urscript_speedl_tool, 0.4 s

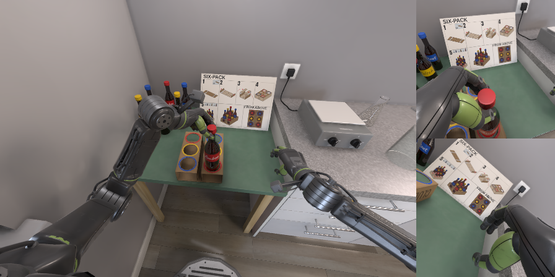R 266 493 357, -1 88 47, -1 -47 88, 44, tips 15 17 124, 24 76 125, 6 76 125, -10 40 66, -22 39 60. L 13 362 390, 58 81 -5, -9 0 -100, 18, tips 15 -29 124, 23 -60 125, 6 -64 125, -10 -43 56, -22 -41 51. Base. Head 6 45. Camera 626, 0 71 71, 100 0 0

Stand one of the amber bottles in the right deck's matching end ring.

speedl(in_tool([0.000, 0.000, 0.000, 0.00, 0.00, 0.00]), a=5) # right
rq_move(139) # right
set_thumb([0.000, 0.000, 0.000]) # right
set_index([0.000, 0.000, 0.000]) # right
set_middle([0.000, 0.000, 0.000]) # right
set_ring([0.000, 0.000, 0.000]) # right
set_little([0.000, 0.000, 0.000]) # right
speedl(in_tool([-0.022, 0.000, 0.030, 0.00, 0.00, 0.00]), a=5) # left
rq_move(246) # left
set_thumb([0.000, 0.000, 0.000]) # left
set_index([0.000, 0.000, 0.000]) # left
set_middle([0.000, 0.000, 0.000]) # left
set_ring([0.000, 0.000, 0.000]) # left
set_little([0.000, 0.000, 0.000]) # left
set_base([0.000, 0.000, 0.000])
set_head([0.00, 0.00])
